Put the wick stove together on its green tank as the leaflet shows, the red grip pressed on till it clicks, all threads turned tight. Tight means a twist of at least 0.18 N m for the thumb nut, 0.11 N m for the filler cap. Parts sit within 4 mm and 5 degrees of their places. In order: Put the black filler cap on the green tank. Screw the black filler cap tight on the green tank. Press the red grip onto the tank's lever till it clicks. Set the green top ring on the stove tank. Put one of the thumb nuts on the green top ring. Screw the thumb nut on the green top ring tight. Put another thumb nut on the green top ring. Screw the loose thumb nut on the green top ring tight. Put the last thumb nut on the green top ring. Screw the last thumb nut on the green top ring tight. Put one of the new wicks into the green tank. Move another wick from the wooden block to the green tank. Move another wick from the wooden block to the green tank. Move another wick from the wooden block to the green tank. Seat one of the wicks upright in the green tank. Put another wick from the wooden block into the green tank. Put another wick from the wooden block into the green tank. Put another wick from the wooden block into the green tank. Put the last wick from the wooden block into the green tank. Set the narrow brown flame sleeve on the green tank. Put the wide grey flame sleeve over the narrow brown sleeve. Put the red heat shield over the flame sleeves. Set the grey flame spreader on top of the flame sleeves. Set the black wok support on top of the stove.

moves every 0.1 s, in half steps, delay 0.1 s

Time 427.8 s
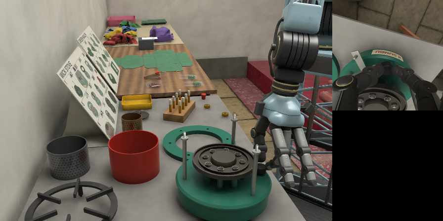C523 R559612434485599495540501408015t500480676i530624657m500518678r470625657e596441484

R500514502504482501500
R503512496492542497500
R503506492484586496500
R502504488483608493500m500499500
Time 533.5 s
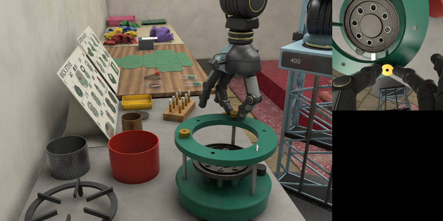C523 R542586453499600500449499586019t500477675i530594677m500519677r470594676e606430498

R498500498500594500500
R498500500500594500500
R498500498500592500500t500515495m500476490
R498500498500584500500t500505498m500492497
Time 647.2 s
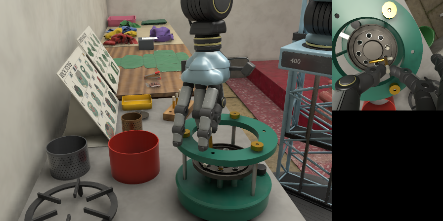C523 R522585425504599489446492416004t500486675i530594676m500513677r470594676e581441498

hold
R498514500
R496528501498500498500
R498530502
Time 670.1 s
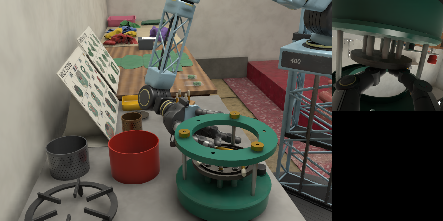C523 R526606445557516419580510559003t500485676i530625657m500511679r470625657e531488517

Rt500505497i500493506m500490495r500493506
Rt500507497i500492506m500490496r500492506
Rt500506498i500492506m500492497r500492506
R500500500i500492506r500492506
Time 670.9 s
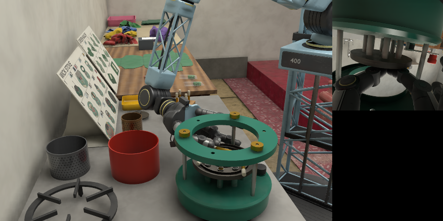C523 R526606445557516419580510559000t500486675i530607670m500508677r470606670e531488517

Ri500492505r500492504
R500500500i500492504r500494503
R500498500i500495502r500495502
R500496500
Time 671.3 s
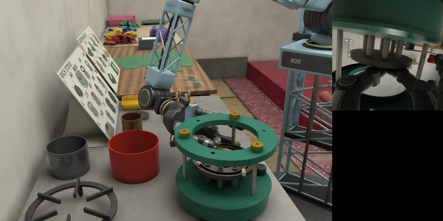C523 R526606445557516419580510559000t500486675i530598675m500507677r470598675e531488517

R500496502t500505498i500498501r500497501
R497498506m500494498
R495498509t500502500i500501500m500497499r500501500
R490498513t500501500i500506497m500498499r500506497
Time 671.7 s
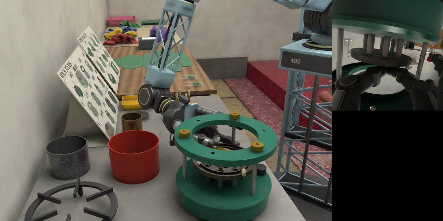C523 R526605446557516419580510559000t500487675i530595676m500506677r470595676e531488517

R490500513t500502500i500509495m500497499r500509496
R490500515i500509495r500509495
R492500515i500507496m500497499r500507496
R490500515i500505497r500505497
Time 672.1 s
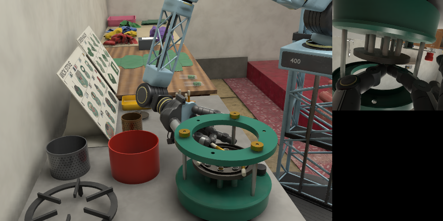C523 R524605449557516419580510559000t500487676i530604672m500507677r470604672e530488519

R490500513t500503499m500495498
R490500513t500504499i500499501m500494498r500499501
Rt500505498i500495503m500493497r500495503
Ri500492504m500492497r500493504
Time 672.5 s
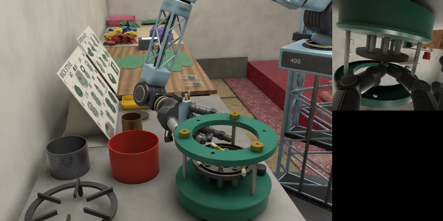C523 R522605452557516419580510559000t500487676i530607670m500507677r470607670e530488520

Rt500506497i500493504m500491496r500493504
R500500500t500505498i500498501m500492497r500497501
Rt500500499i500509495m500500498r500509495
Rt500493500i500519488m500509500r500518488
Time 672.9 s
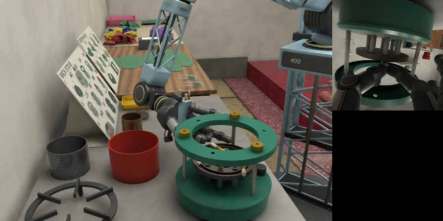C523 R522605452557516419580510559000t500488675i530600674m500507677r470600674e530489520

Rt500490500i500519487m500513501r500522485
Rt500492501i500515488
Ri500509493r500509493
Rm500502500
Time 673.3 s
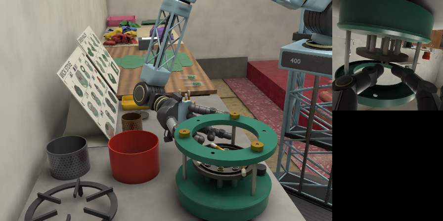C523 R522605452557516419580510559014t500480675i530620661m500517678r470622660e530489521

hold
R503500496500502500500
R507500491500506498500
R510500485502510498500
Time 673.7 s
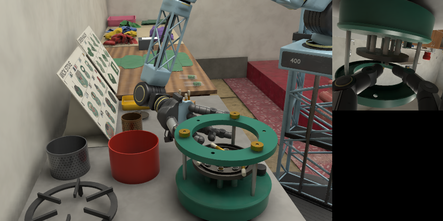C523 R522605451557516419581510558018t500479676i530625657m500519678r470625657e530489521

R513502484502512498500
R511502483500510498500
R510502485500508498500
R508500489
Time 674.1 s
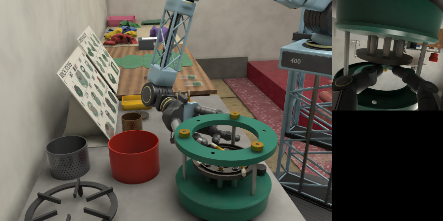C523 R524606448550515415585508552018t500479676i530625657m500519678r470625657e530487520

R507500491500502500500
R505502491
R505502491
R507500491
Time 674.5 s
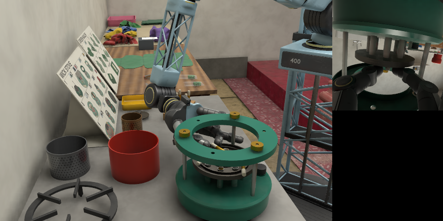C523 R525606446549515414586508551018t500479676i530625657m500519678r470625657e531486520

R507500493
R505500495
R503500496
hold
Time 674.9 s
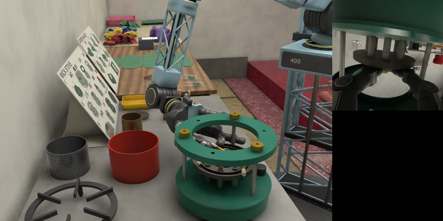C523 R527606444549515414586508551018t500479676i530625657m500519678r470625657e531486519

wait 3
R500502500t500502500m500499500
Rt500505500m500495500
hold
Rt500505500m500495500
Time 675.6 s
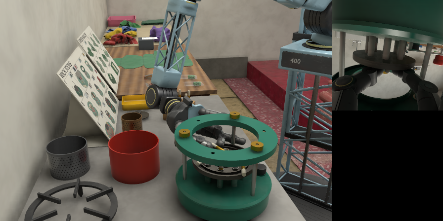C523 R527606444549515414586508551015t500480676i530625657m500518678r470625657e531487519

Rt500502499m500497499
Rt500505498i500498502m500493497r500498502
Rt500509497i500494505m500488495r500494505
Rt500510496i500492507m500486494r500491508
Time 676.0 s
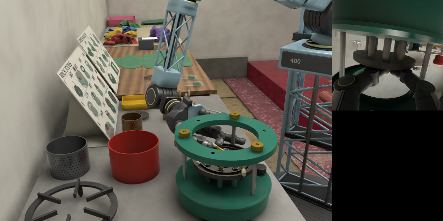C523 R526606444549515414586508551007t500484676i530625657m500514677r470625657e531487519

Ri500492506m500487495r500492507
Rt500508497i500492506r500492506
Ri500492506r500492506
Ri500492505r500494504
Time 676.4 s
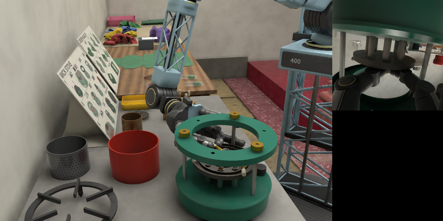C523 R526606444549515414586508550004t500485675i530615665m500513677r470615666e531487519

Ri500492505
hold
Ri500493504r500502499
R500500500
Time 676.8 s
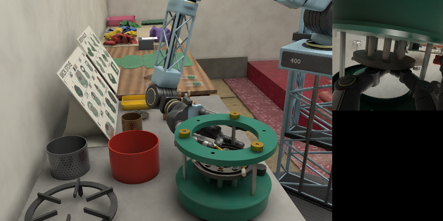C523 R526606444549515414586508551004t500485675i530606671m500513677r470605672e531487519

R497498504
R495496509i500496502
R492496515
R491498517
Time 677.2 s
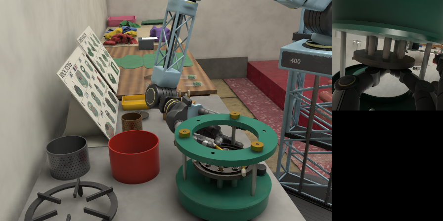C523 R526606445549515414586508551004t500485675i530600674m500513677r470606671e531486519

R492498515i500498501
R492498515
R492498515
R491498517
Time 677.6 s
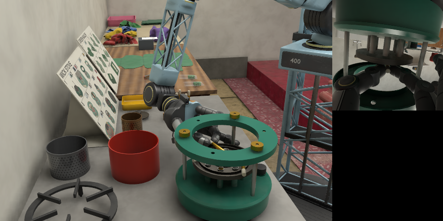C523 R524605448549516414586508551004t500485675i530598675m500513677r470607671e531486521

R486498524504500501500
R483496534508500503500
R477488545515500508500
R472482550522500513500
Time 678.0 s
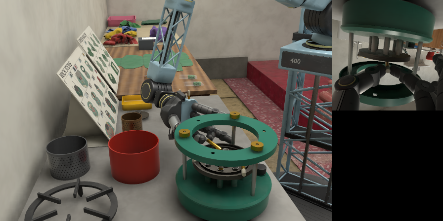C523 R522605453549518415586507551004t500485675i530597676m500513677r470607671e531485523

R470474554526500516500
R472472552526500514500
R477474547521500511500
R480480537515500508500
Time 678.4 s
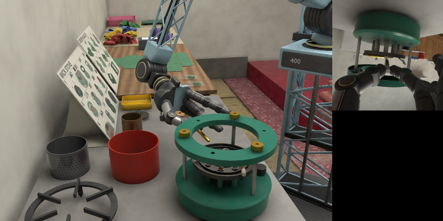C523 R516602463546534418585507551004t500485675i530597676m500513677r470607671e537473524

R489488521
R495496507
hold
hold
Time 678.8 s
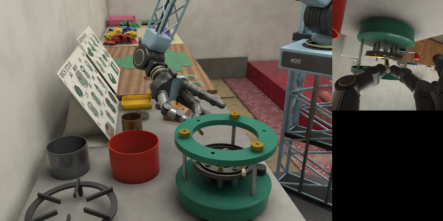C523 R513598469544543421585507552004t500485675i530597676m500513677r470607671e541468525

R494492515505500505500
R487484530511502510500e523470495
R485470534514502512500
R488464526516502515500
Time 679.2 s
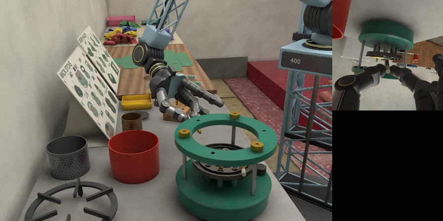C523 R511597472543547423585508552004t500485675i530597676m500513677r470607671e543465525

R494460515515498519500
R499458508513494522500
R502454498514490530500
R505448495515488537500
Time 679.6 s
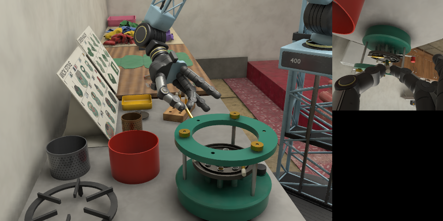C523 R510590477536560428583513554004t500485675i530597676m500513677r470607671e552454523

R507442493516484543500
R505442493518480543500
R503446490520478543500
R506448487522476544500
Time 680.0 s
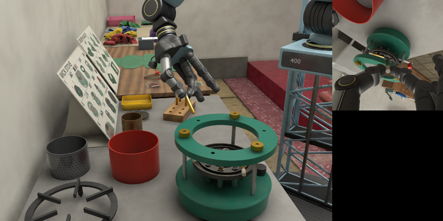C523 R510579476524575439571530564004t500485675i530597676m500513677r470607671e570439522

R509452479522474542500
R510458473522474540500
R511466465524472540500
R514470462525470538500
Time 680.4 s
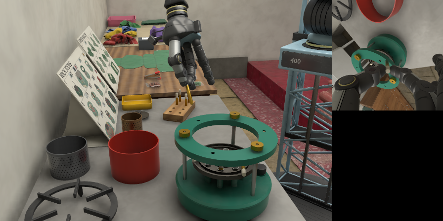C523 R511570472509588454547537580004t500485675i530597676m500513677r470607671e588429520

R515476456527468536500
R513484453527468536500
R513488451529466535500
R515492452529466533500e540494476
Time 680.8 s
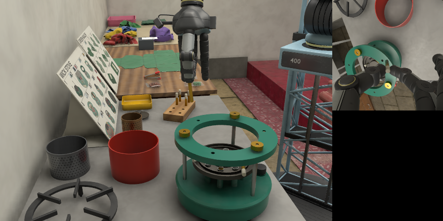C523 R513565464493595470518531594004t500485675i530597676m500513677r470607671e601424517

R516496450532466529500e528498478
R514500449532466527500e520502473
R514500448532466527500e518506464
R515502444535464525500e514510460
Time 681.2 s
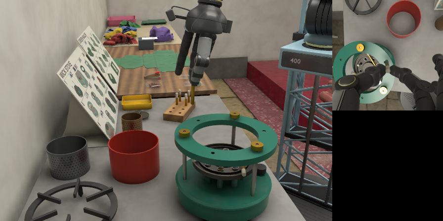C523 R516563455478597487489511599004t500485675i530597676m500513677r470607671e608424512

R517502442535464524500e516514448
R515504442535464520500
R515506444534468517500
R514508448530472515500
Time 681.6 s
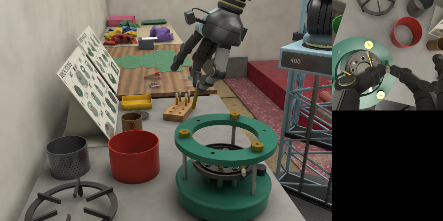C523 R519563444464593502464484592004t500485675i530597676m500513677r470607671e611426503

R513514451523474508500
R511522451518474503500
R508536459512478500500
R507550467509482497500
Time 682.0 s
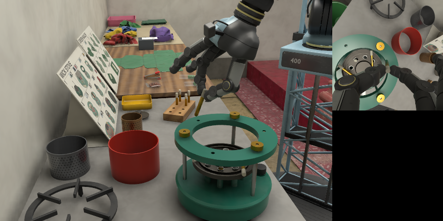C523 R521566433457590510448466579004t500485675i530597676m500513677r470607671e613430492

R505558483504490499500
R501560494
R502550500
R502538500
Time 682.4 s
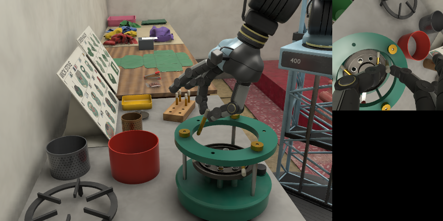C523 R522577429457590510442463572004t500485675i530597676m500513677r470607671e610436484

R500528502
R500524500
R500516500
hold
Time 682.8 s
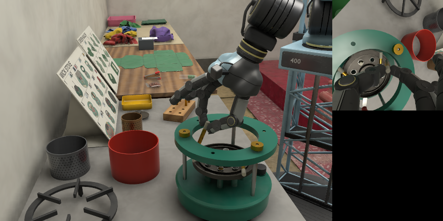C523 R522584429457590510442464573004t500485675i530597676m500513677r470607671e609439480

hold
hold
R498512502502498500500
R495524503504498501500
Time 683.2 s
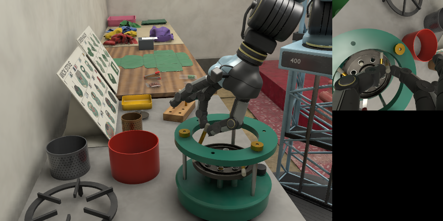C523 R522585429457590510442464573004t500485675i530597676m500513677r470607671e609439479

R493528503
R496522501
R500516502
R502512498
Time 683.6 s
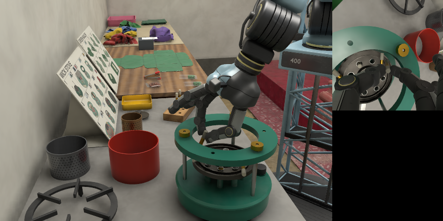C523 R521590429456589511441462571004t500485675i530597676m500513677r470607671e608442476

R503506494
R503502492
R505500493
R505500491
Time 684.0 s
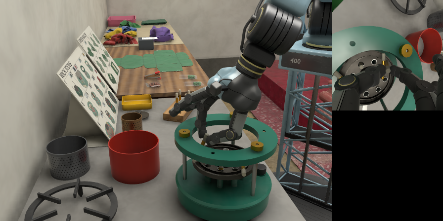C523 R522591428456589511441462571004t500485675i530597676m500513677r470607671e608443474

R505500491
R505500491
R505500493
R505500493
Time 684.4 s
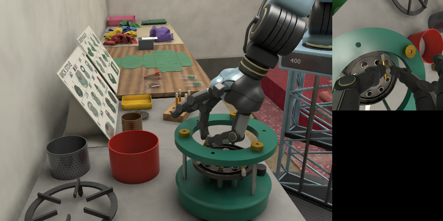C523 R523591426456589511441462571004t500485675i530597676m500513677r470607671e609443473

R505500493
R503498494
R500494498
R498490502
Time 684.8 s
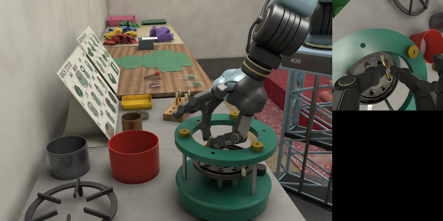C523 R524591425456589511441462571004t500485675i530597676m500513677r470607671e609443473

R497486504
R501484506502500498500
R506484513503502492500
R509486518506502489500
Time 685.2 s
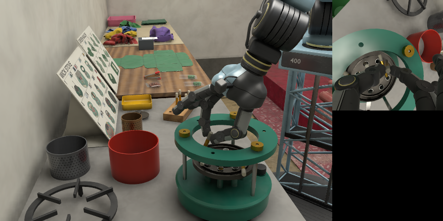C523 R524588426457590512441462571004t500485675i530597676m500513677r470607671e609442475

R511490522506502485500
R513496522507502483500
R515498522507504481500
R515498522507504481500
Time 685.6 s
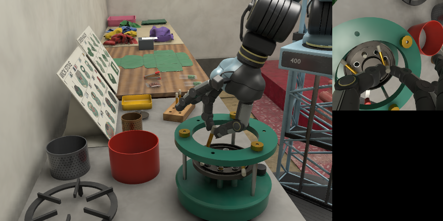C523 R527587430467593516438466571004t500485675i530597676m500513677r470607671e605440479

R513498520507502483500
R509498518506502487500
R507498509503502490500
hold
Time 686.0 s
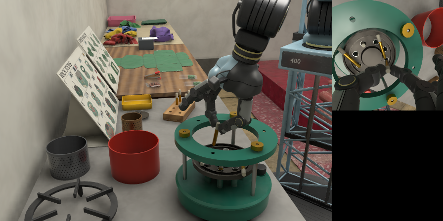C523 R529586434477595521436469570004t500485675i530597676m500513677r470607671e601440482

hold
hold
R499510506502500500500
R498520510504500501500
R499522508
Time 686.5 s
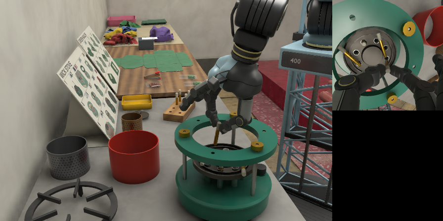C523 R530587434478595522436469570004t500485675i530597676m500513677r470607671e600440482

R499516504
R498510500
R498508498
R497504493
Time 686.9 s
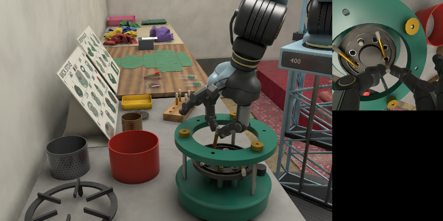C523 R529591436478595523436468570004t500485675i530597676m500513677r470607671e599442480

R497502493
R495500491
R495500491
R495500491
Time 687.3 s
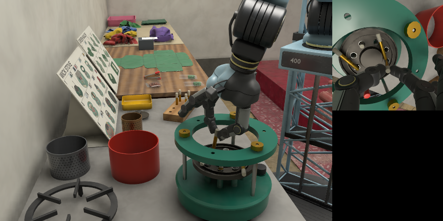C523 R529591434478595523436468570004t500485675i530597676m500513677r470607671e598443479

R495500491
R495500491
R495500491
R495500493
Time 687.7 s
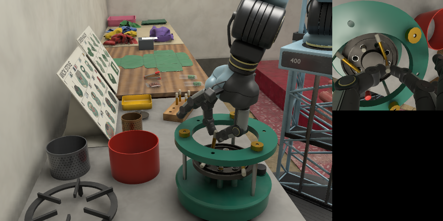C523 R528591432478595523436468570004t500485675i530597676m500513677r470607671e598444478

R495500493
R497498495
hold
hold
